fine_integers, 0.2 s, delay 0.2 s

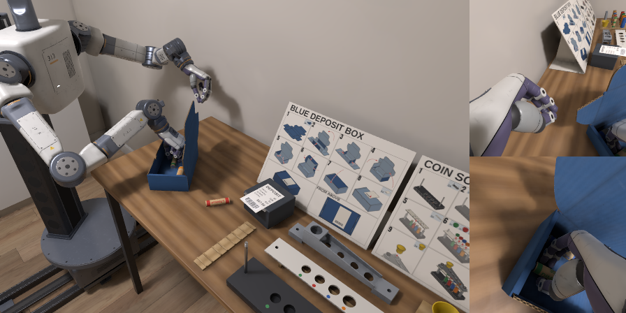R 532 -63 800, -19 -1 -98, 98 8 -19, 24, tips 14 26 124, 23 64 125, 6 66 125, -10 42 56, -22 42 51. L 608 90 975, 8 -50 -86, -100 -2 -8, 0, tips 16 -43 124, 23 -53 125, 6 -50 125, -10 -41 61, -21 -40 55. Base. Camera 914 -1066 1553, -12 80 -58, 99 15 0
53207,-6342,80003,-20344,-22079,2078,2370,1449,2624,12424,2348,6372,12478,582,6616,12463,-988,4177,5613,-2180,4172,5052,60756,8971,97506,19556,-19601,6043,0,1611,-4299,12397,2338,-5263,12542,623,-5020,12521,-1025,-4102,6060,-2139,-4028,5488,0,0,0

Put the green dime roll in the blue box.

53321,-8126,85639,-20335,-22068,2104,2586,1460,2577,12433,2348,6672,12578,580,6708,12456,-988,3877,5913,-2080,3971,5552,60762,8969,97501,19556,-19600,6045,0,1646,-4729,12222,2358,-5140,12408,600,-4872,12458,-1047,-4130,6041,-2045,-4020,5568,4,5,0
